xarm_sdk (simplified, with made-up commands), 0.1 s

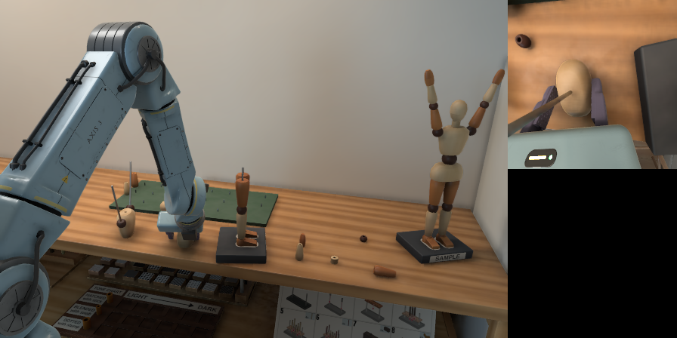R 583 -72 19, 56 13 -82, 22 -97 0, 53. Camera -297 -430 541, 91 22 -34, 24 -97 2
arm.set_servo_cartesian([582.6, -72.1, 18.7, 179.9, -35.2, 13.0])
arm.set_gripper_position(630)

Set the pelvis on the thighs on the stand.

arm.set_servo_cartesian([582.5, -72.3, 18.8, 179.9, -35.2, 13.0])
arm.set_gripper_position(441)
